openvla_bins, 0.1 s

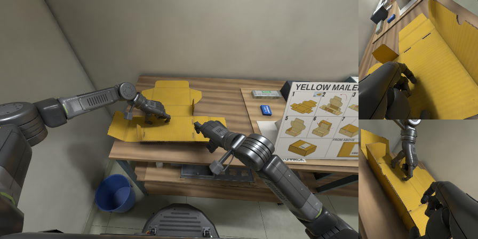R 88 77 573, -17 38 91, -53 -81 24, 31, tips 16 15 107, 16 78 108, 6 44 74, -10 40 66, -22 39 60. L -100 16 718, 2 61 79, -100 9 -4, 38, tips 16 -11 113, 15 -84 116, 6 -44 74, -10 -40 66, -22 -39 60. Base. Head 2 50. Camera 1401, 0 -62 -78

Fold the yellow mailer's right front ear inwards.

129 130 136 128 128 128 83 128 128 128 128 128 128 128 128 128 128 128 128 128 128 128 128 128 128 128 128 128 112 128 128 128 128 128 128 128 128 128 128 128 128 128 128 128 128 128 128 128 128
